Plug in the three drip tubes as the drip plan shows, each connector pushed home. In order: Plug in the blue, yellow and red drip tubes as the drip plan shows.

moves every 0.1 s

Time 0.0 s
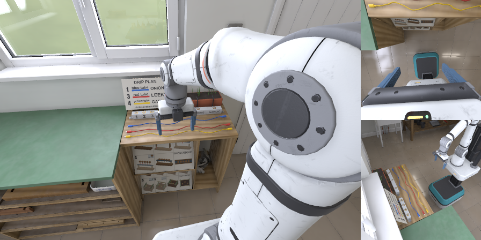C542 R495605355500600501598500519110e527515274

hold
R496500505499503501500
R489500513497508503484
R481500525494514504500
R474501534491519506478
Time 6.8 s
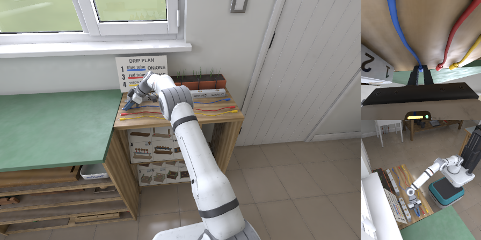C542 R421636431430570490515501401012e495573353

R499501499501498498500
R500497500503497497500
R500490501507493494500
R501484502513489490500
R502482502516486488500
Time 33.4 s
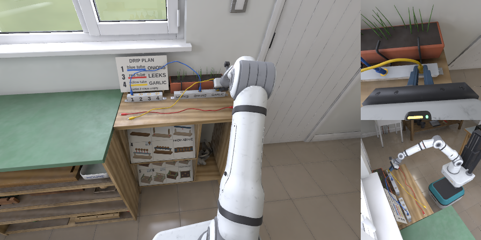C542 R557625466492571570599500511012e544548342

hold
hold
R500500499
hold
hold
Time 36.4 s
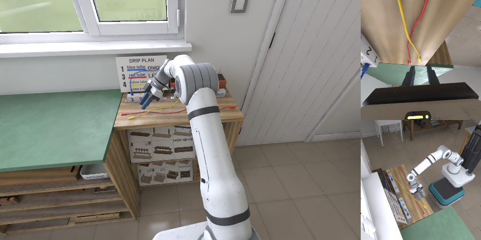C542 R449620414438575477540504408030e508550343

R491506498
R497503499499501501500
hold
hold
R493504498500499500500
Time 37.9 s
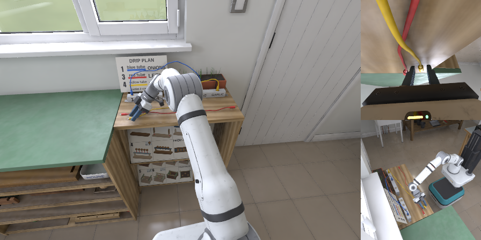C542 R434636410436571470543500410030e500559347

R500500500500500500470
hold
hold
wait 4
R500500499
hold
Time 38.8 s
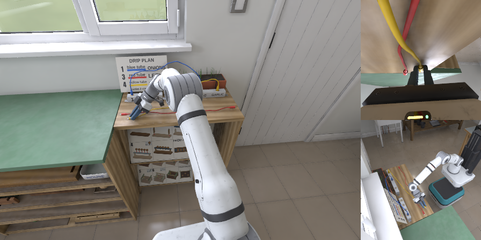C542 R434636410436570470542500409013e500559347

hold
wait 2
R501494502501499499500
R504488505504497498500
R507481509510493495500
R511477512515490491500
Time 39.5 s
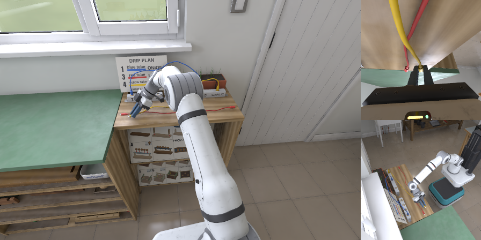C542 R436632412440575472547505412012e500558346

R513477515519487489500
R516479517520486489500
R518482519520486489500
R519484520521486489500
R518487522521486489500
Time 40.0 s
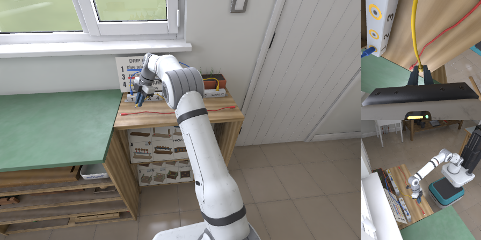C542 R444622420460591488568521429012e500552342

R519489522521487488500
R519491523521487488500
R519491523521486489500
R518493525521486489500
R517494526521486488500
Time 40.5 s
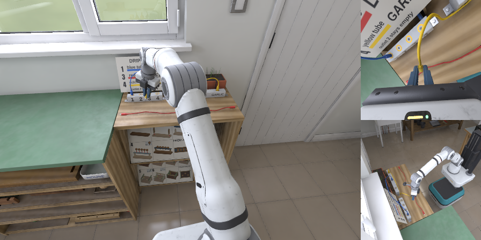C542 R455616434481596521589526463012e500547337

R515496527521487488500
R514498528521487489500
R513500528521486489500
R512502529521486489500
R510505528520487489500
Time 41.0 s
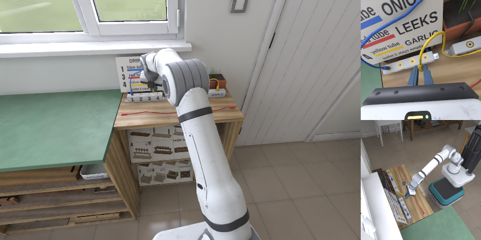C542 R462615449491584553599513496012e501545335

R508508525519488490500
R505509517515491493500
R502509510510494496500
R501506505505497498500
hold
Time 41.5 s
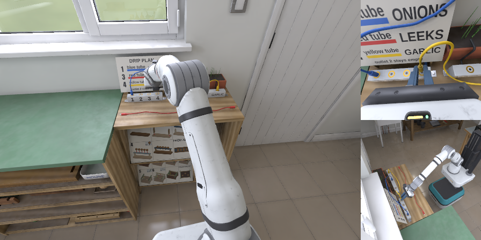C542 R464619458491571570599500512012e501546336

hold
hold
R500503498
R501507496
R501508497
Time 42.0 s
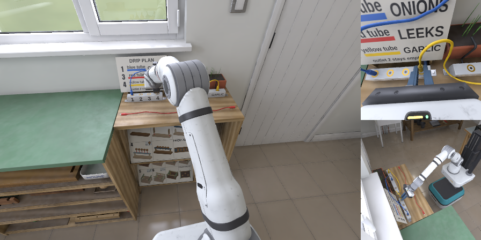C542 R465621457491571570599500512012e501546336

R500507499
R500508500
R500509500
R500511499
R500513499
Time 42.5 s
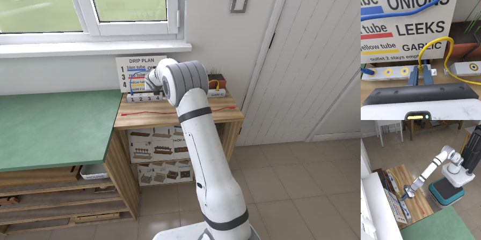C542 R464624458491570571599500512012e501547337

R500514499
R500515499
R500508499
R500503499
R500499499
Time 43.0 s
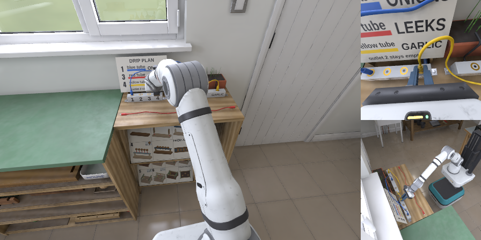C542 R465625457491570571599500512012e501547337

R500496499
R500497499
R500498499
hold
hold
R500498499500500500518
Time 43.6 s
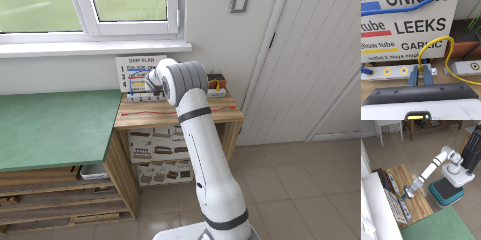C542 R465625457492571570599500512012e501547337

hold
hold
hold
hold
hold
R500498498
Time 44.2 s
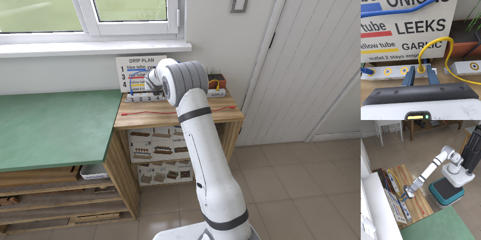C542 R465624457492571570599500512030e501547337

R501495495
R501490490499501501500
R500487485497503502500
R500486482493507505500
R500486481488511509500
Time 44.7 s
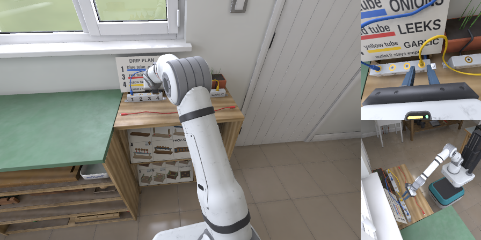C542 R465619451492574567600505506030e502542332

R498487480485514512500
R496489479483515513500
R494491478483515513500
R493492479483515514500
R491493479483516514500
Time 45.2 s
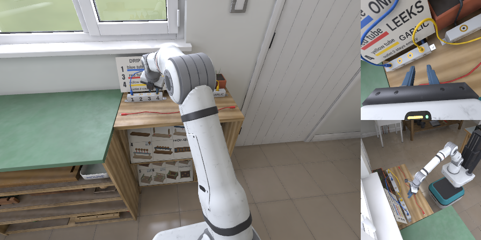C542 R462614439487589545593526475030e503540330

R489495480483516513500
R487497480483515513500
R486499481483515514500
R485500482483516514500
R482502484483515513500
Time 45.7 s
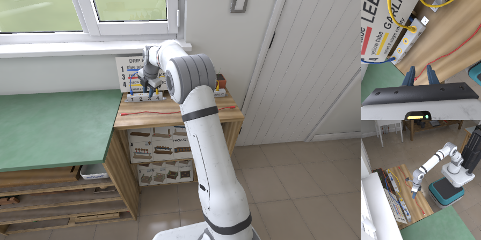C542 R456612430475594523575534444030e504541332

R481503486483515513500
R481504487483515514500
R480505488483515514500
R480507490483516513500
R480508491483516513500
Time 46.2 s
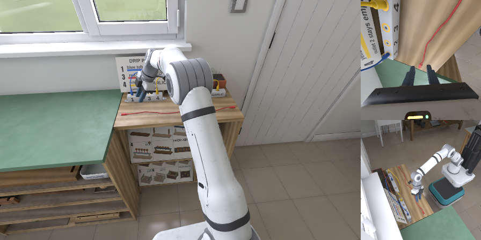C542 R445615423455589504547527416030e503545336

R481510492483515514500
R482512494484515514500
R483514495484514513500
R487513496487512511500
R492511498491509507500
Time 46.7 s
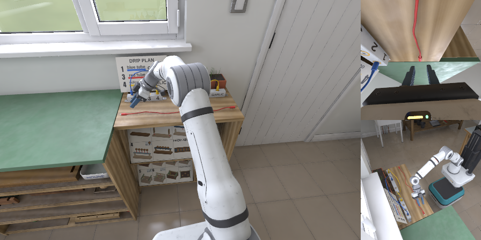C542 R435621419434575493517506402030e503549340

R496506499495505504500
R499502500498502502500
R500501500
hold
hold
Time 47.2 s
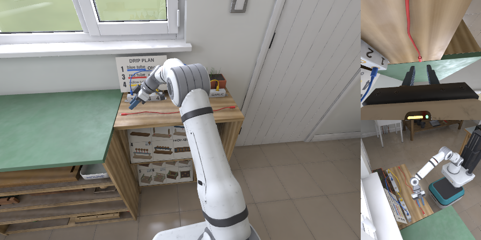C542 R434623419430571493510500400030e503550341

R494504499
R486509499
R480514499
R479517498
R481520498
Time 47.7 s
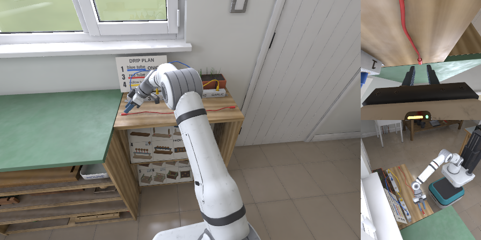C542 R425630418430571493510500401030e499554342

R485521499500499501500
R491518499
R495512499500500500500
R498506499
R499503500500500500503
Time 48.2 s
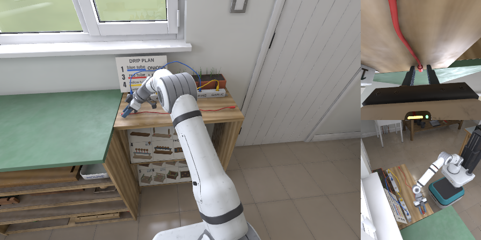C542 R422636418430571493511501401030e496558345

R499503500499500500503
R499503500500500500468
hold
hold
hold
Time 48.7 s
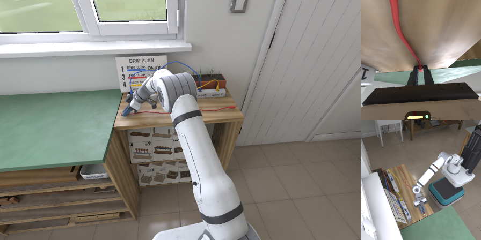C542 R422636419429570493510501401013e496558345

hold
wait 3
R501498500500499498500
R502492502502497497500
R505484505508492494500
R509479508513488490500
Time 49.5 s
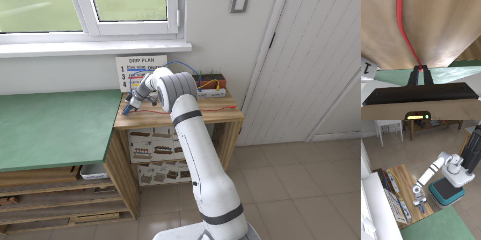C542 R423633419433574493516505402012e496557344

R511479509516486487500
R513480511517485487500
R515482511517484487500
R516485512517484486500
R517487513517484486500
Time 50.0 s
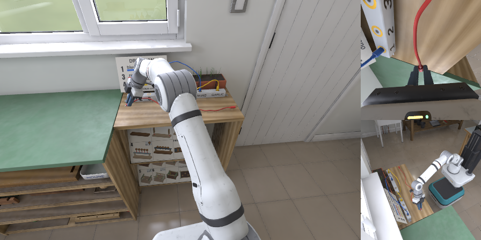C542 R430623425454589503547526416012e495554341

R517487514517484486500
R518489515517484486500
R518491515517484486500
R518493516517485487500
R517493518517485487500
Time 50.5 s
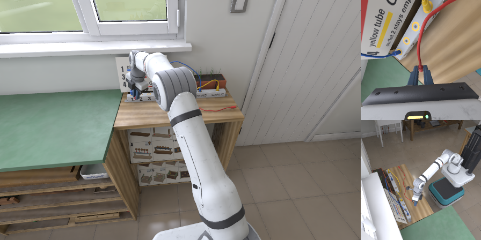C542 R440618433475594522576533444012e495551338

R516494519517484486500
R515497520517484486500
R514498521518484486500
R513498521518485487500
R511500522517485487500
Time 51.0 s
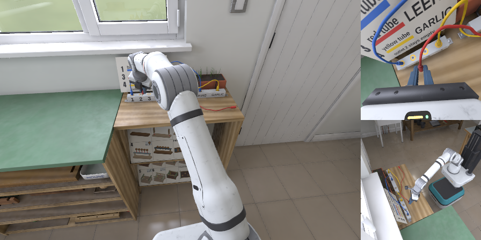C542 R448616444489588546595523479012e495548336

R510502523517485487500
R508506522517485487500
R506507519516486488500
R504508513512489491500
R502507508508493494500
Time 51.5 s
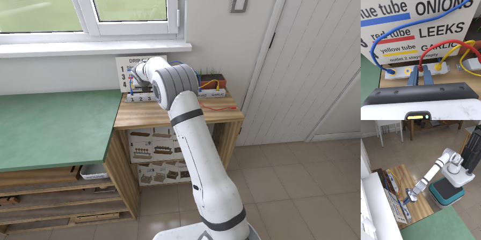C542 R452619455492574567600503509012e495549336

R500503503504497497500
R500501501501499499500
hold
hold
hold
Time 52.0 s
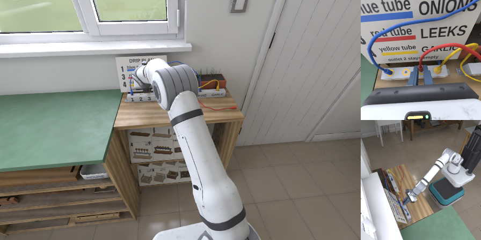C542 R452620456492572569599499512012e495549336

R500502500
R501505500
R501506500
R501506500
R500508500
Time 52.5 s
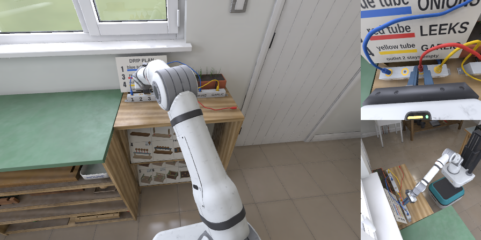C542 R452622456492572569599500512012e495550337

R500509500
R500511500
R500514500
R500515500
R500515500
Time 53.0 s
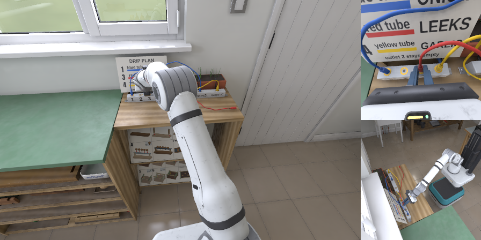C542 R452625456492571570599500512012e494550338

R500508500
R500504500
R500500500
R500497500
R500498500
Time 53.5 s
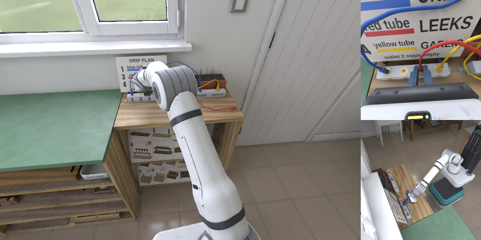C542 R452625456492572569599500512012e495550337

R500499500
hold
hold
hold
R500499500500500500518
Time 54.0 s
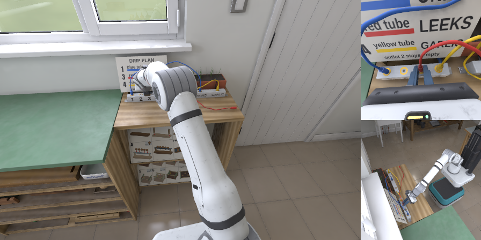C542 R452625456492572569599500512012e495551338

hold
hold
hold
hold
hold
